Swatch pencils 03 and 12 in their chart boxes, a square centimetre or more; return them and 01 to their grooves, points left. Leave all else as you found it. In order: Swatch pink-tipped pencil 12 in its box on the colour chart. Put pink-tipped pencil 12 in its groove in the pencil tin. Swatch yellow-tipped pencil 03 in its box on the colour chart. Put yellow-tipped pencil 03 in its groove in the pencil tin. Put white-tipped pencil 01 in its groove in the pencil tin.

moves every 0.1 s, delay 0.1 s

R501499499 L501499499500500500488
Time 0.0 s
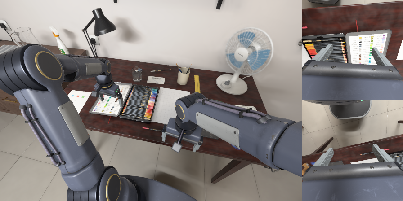C548 R523636307500600500407500536110e551535247 L442648371500600500407500536110e434547306

R513502499 L513499497500494500500
R533505498 L533499493500484500473
R550507498 L551500490500475500500
R557508498 L560500489500471500465
R558509498 L562500489500469500500
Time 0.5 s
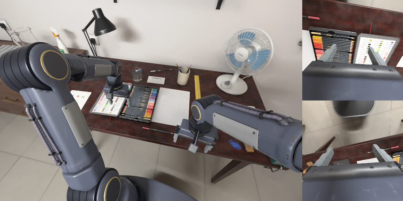C548 R537638307500600500407500536110e557535245 L457649369500600500401500511082e438546306

R558509498 L563500488500468500479
R556508499 L562500488500468500500
R556508498 L561501488500469500484
R557508498 L561500487500469499500
R557508498 L562500485501468499491
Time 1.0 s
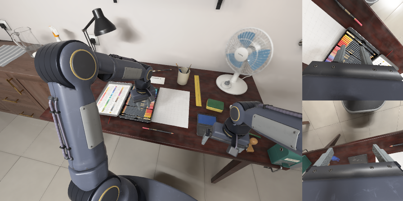C548 R567643306500600500407500536110e567536244 L489649363499600499410499457038e453545309

R556508499 L558500478501468500500
R555508499 L552500469500469500500
R556508499 L542507461500468499500
R553508498 L527518456500468499500
R538505499 L514532463500470500500
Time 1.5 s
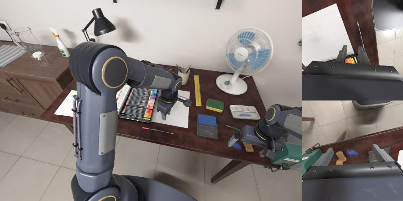C548 R596647306500600500407500536110e574539248 L516652348500600500447500415031e470545306

R517502499 L506541479500474500500
L500534493500482499500
L499516498
hold
hold
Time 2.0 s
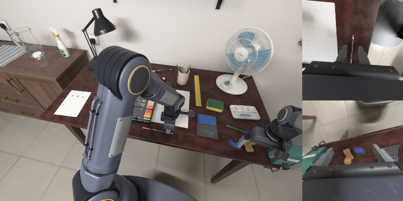C548 R604648305500600500407500536110e577540251 L518666341500600500477500403031e481547305

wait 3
L498499499
R498498499
L499499499
hold
hold
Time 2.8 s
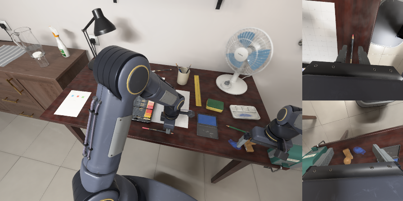C548 R603648305500600500407500536110e576540251 L518666340500600500477500403031e481547305

L499509501500500500486
L498518502
R500500500 L498521501
L499516499
L499512499
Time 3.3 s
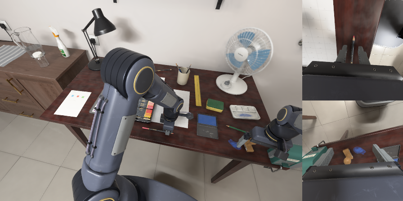C548 R603648305500600500407500536110e576540251 L518671341500600500477500403031e484550308

L499508499
L499505500
hold
L499501500500499500483
hold
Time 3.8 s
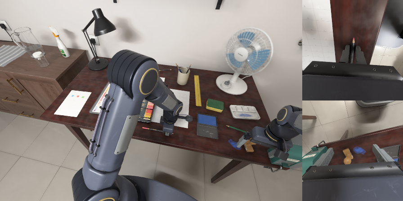C548 R603648306500600500407500536110e577540251 L518675341500600500477500403017e486552310

L500501500500500500500
hold
hold
L499501499
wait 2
L499471503e484488491
L499443507500501500500e470478482
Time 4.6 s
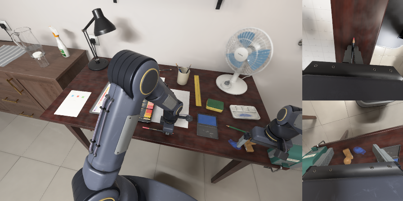C548 R603648306500600500407500536110e577540251 L518675341500600500477500403006e486552310

L499436514501506501500
L499452517501512503500
L499473516501518505500
L498486513502524505500
L498495511503528505500
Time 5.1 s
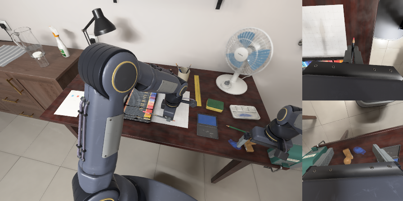C548 R603648306500600500407500536110e577540251 L518651348497600501463500407006e475545304

L498497510504528505500
L499498510504528505500
L499498510505528505500
L499499511505527504500
L500499511506528503500
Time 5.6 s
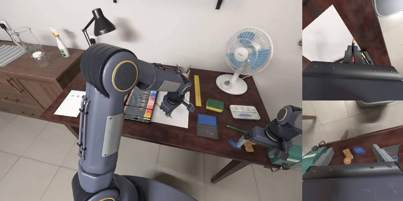C548 R603648305500600500407500536110e577540251 L517650354490599511422500437006e475545305

L500499511506527502500
R497499502500501500500 L500500510506527502500
R489502514498507501500e493503520 L501501510506528502500
R481504528496514502500e488508536 L501502510506528501500
R475506536494517503500 L501502510506527500500
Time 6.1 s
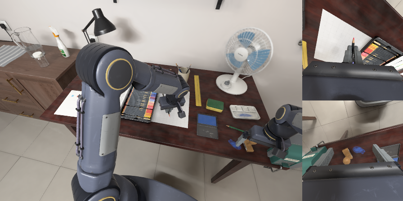C548 R602649308499600499408500539110e575541254 L518650360495597526402500483006e472545306

R474506538494518504500 L501502509506528499500
R474506537495518504500 L501503508507528499500
R474506538495518504500 L502504507507528498500
R473506538495518505500 L503505507506528498500
R473506538496518505500 L503505506505528497500
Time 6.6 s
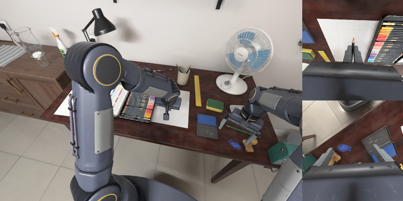C548 R589652327491599490425500566110e569548274 L519652364512593535405500532006e466545308

R474505537497518505500 L502506504505528497500
R474505538497518505500 L502506503505528496500
R474506539497518506500 L503507502505528495500
R474506539497518506500 L503508501504528495500
R474506538498518506500 L503508500503528495500
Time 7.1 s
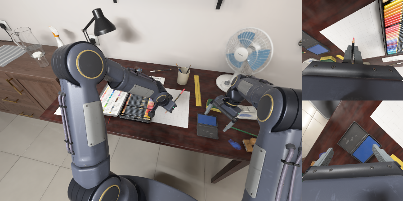C548 R575655348478597488451500587110e565561290 L520656367535588531433500574006e453550316

R474505539498518507500 L503508499503529495500
R475505539498518507500 L502508498503528494500
R475505539499518506500 L502507497502528493500
R473506540500518507500 L502507496501528493500
R475507540500518507500 L502507496501528493500
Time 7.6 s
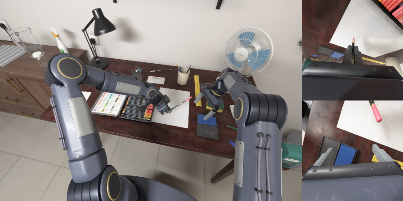C548 R562658368464593493481501598110e564576301 L522660366554583512477500597006e432568329

R477510538500518507500 L502509495501527494500e476556519
R477514537501517507500 L501510495500525494500e485551516
R480519532502517506500 L500507496500516496500e494532510
R485522525502515505500
R492521514501510503500
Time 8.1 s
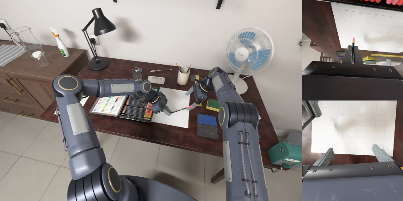C548 R550665388453588506512500599110e563595309 L523665364563576487520500598006e421592337

R497519506501504502500
R499513501
R500509499
R501504498
hold
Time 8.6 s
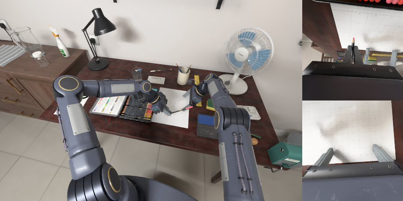C548 R547674392451586511521500598110e563602311 L523665364563576487521500598006e421592337

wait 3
L501499499
hold
hold
L501499499
hold
hold
L497507496498500493500
L493514494497500487500
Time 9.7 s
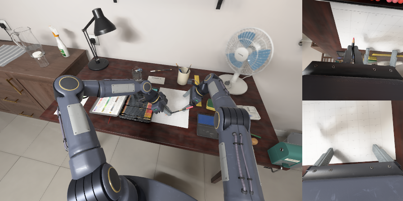C548 R547674392450586511521500598110e563603311 L523665364564576486521500598006e421592338

L494513496498500489500
L500507499
L504502504
L504501510500500500500
L504500514
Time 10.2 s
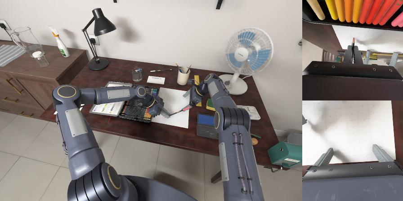C548 R547674393450586511521500598110e563602311 L522669365572567484521500598006e415604337

L504500514
L502500502
L499500490
L497500483
L498500483
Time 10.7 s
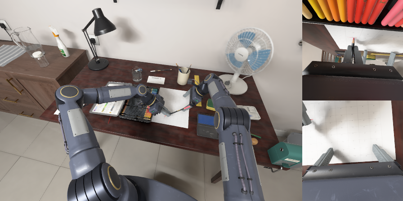C548 R547674392450586511521500598110e563602311 L522670366573567484521500598006e416605338

L501500495
L503500508
L505500516
L505499514
L502499502
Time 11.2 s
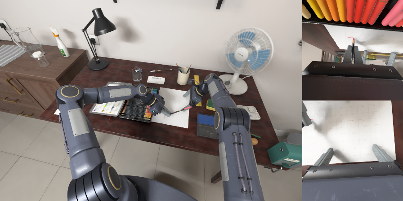C548 R547674392450586511521500598110e563603311 L523670368573567484521500598006e417605338

L499499489
L497500482
L498500484
L500500496
L503499508
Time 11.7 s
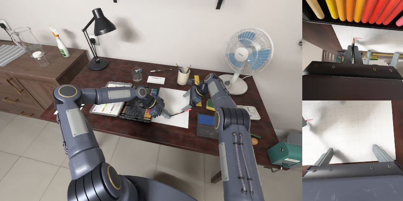C548 R547674392450586511521500598110e563602311 L523670363573567484521500598006e415603338

L505499516
L505500514
L502500502
L499500489
L497500482e491499495
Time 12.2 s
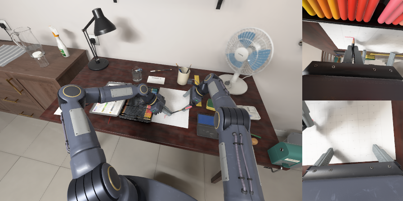C548 R547674392450586511521500598110e563602311 L524670367573567484521500598006e418605339

L498500484
L501499495
L503500508
L505500516
L504500514
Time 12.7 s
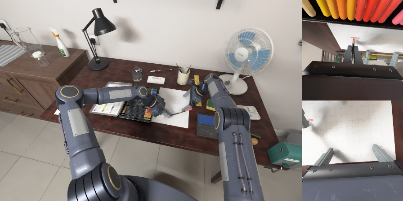C548 R547674393450586511521500598110e563603311 L524670365573567484521500598006e416605338

L502499503
L499499489
L497500482
L498500484
L501500496
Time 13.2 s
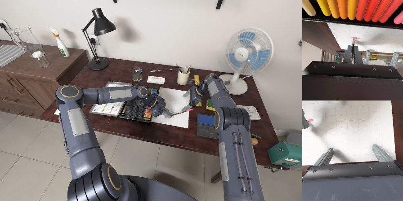C548 R547674392450586511521500598110e563602311 L524670364573567484521500598006e416605338

L503500508
L505500515
L505499514
L502499503
L499499490
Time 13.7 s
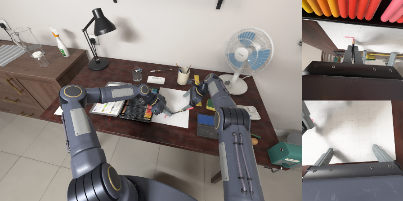C548 R547674392450586511521500598110e563602311 L525670368572567484521500598006e419606340

L497500482
L498500484
L500500496
L503500508
L505500515
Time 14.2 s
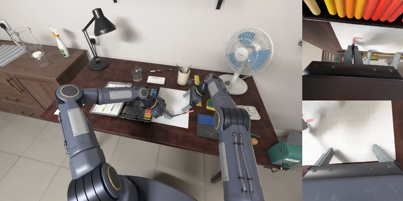C548 R547674393450586511521500598110e563603311 L525671364573567484521500598006e417604338

L505499514
L502499503
L500499490
L498500482
L497500483
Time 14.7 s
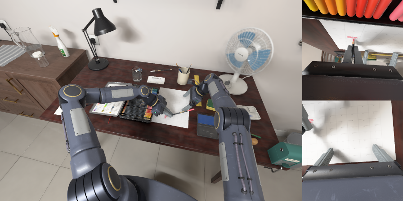C548 R547674392450586511521500598110e563602311 L526671365573567484521500598006e418605339

L500500496
L503500508
L505500514
L504499513
L503495507501500502500
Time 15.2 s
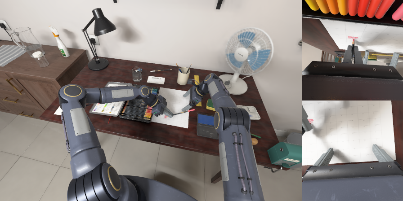C548 R547674393450586511521500598110e563603311 L526671366572567484521501598006e419605340

L504490500502500505500
L507487492503500510500
L510487487503500514500
L508491489502500511500
L503496496501500505500
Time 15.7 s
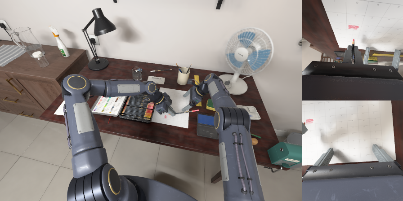C548 R547674392450586511521500598110e563602311 L529666365562578487521500598006e426594340

L500499499
hold
L497498500
L483493504501500504500e493494495
L467487509502500508500e488485489
